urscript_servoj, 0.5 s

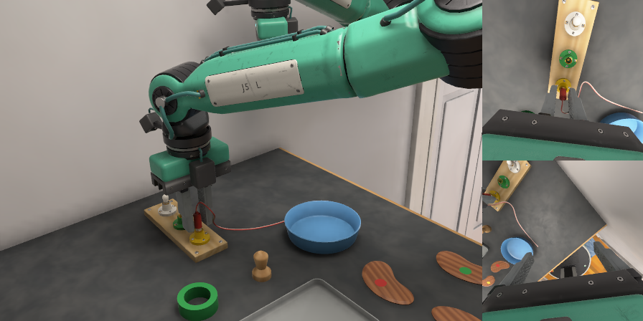R joints 35 5 -37 91 26 -115 42, 576 -48 1039, 0 0 -100, 0 -100 0, 110. L joints 54 11 -65 45 53 -76 -25, 714 144 890, 0 1 -100, -83 -56 -1, 21. Torso joints 870. Camera 633 797 1307, 1 -90 -44, -100 2 -6
servoj([0.6036, 0.0848, -0.6534, 1.5864, 0.4553, -2.0052, 0.7323]) # right
rq_move(0) # right
servoj([0.9382, 0.1957, -1.1397, 0.7886, 0.9242, -1.3232, -0.4430]) # left
rq_move(206) # left
set_torso([0.870])

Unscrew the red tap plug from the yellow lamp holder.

servoj([0.6042, 0.0844, -0.6534, 1.5843, 0.4553, -2.0044, 0.7318]) # right
servoj([0.9560, 0.2042, -1.1902, 0.7886, 0.9708, -1.3030, -1.0404]) # left
rq_move(241) # left
